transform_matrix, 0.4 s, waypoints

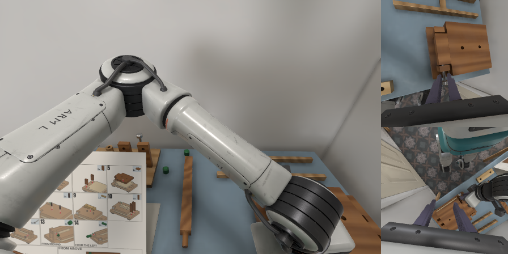R 331 -196 329, 0 0 -100, 32 95 0, 56. L 384 -80 100, 30 -23 -93, 41 -84 34, 17. Base. Camera 148 41 532, 73 38 -56, 47 -89 0
right matrix: -0.947 0.320 0.000 0.331 0.320 0.947 -0.002 -0.196 -0.001 -0.002 -1.000 0.329; gripper: 0.056
left matrix: 0.862 0.412 0.296 0.384 0.484 -0.843 -0.234 -0.080 0.153 0.345 -0.926 0.100; gripper: 0.017
base: 0.000 0.000 0.000

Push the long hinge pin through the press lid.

right matrix: -0.947 0.320 -0.002 0.331 0.320 0.947 0.002 -0.195 0.002 0.001 -1.000 0.329
left matrix: 0.898 0.413 0.151 0.344 0.440 -0.844 -0.306 -0.101 0.001 0.341 -0.940 0.100; gripper: 0.000
